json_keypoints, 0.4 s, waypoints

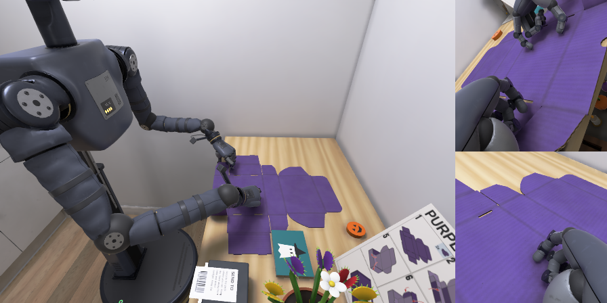R 533 -14 11, -17 44 -88, 92 40 2, 42, tips 18 8 117, 15 86 118, 6 44 74, -10 40 66, -21 39 59. L 451 173 10, 15 -14 -98, -70 68 -21, 28, tips 16 -17 106, 16 -76 107, 6 -44 74, -10 -40 66, -21 -39 60. Base. Camera 520 -612 660, -6 82 -57, 100 5 -4
{"right": {"points": [553.6, -66.9, 116.3, 504.1, -26.4, 10.1, 561.2, -1.6, 11.2], "thumb": [17.9, 7.6, 116.8], "index": [15.2, 85.8, 118.2], "middle": [5.9, 43.8, 74.3], "ring": [-9.7, 40.2, 66.4], "little": [-21.3, 38.9, 59.1]}, "left": {"points": [432.5, 189.3, 127.3, 434.1, 188.7, 4.9, 467.6, 156.4, 14.8], "thumb": [16.0, -17.5, 106.4], "index": [16.3, -76.3, 107.3], "middle": [6.1, -43.7, 73.9], "ring": [-9.6, -40.3, 65.8], "little": [-21.4, -39.0, 60.0]}, "base": [0.0, 0.0, 0.000]}

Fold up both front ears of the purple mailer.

{"right": {"points": [552.1, -65.0, 106.6, 503.3, -24.6, 0.3, 558.9, -0.4, 1.3], "thumb": [12.9, 9.2, 117.9], "index": [15.0, 84.5, 117.7], "middle": [5.9, 43.8, 73.7], "ring": [-9.8, 40.5, 66.2], "little": [-21.1, 38.9, 59.0]}, "left": {"points": [441.6, 168.3, 153.7, 436.0, 171.3, 31.5, 470.7, 139.2, 38.4], "thumb": [15.9, -17.5, 106.4], "index": [16.2, -76.5, 107.4], "middle": [5.9, -43.5, 74.7], "ring": [-9.7, -40.3, 65.7], "little": [-21.2, -39.0, 60.1]}, "base": [0.1, 0.0, 0.000]}
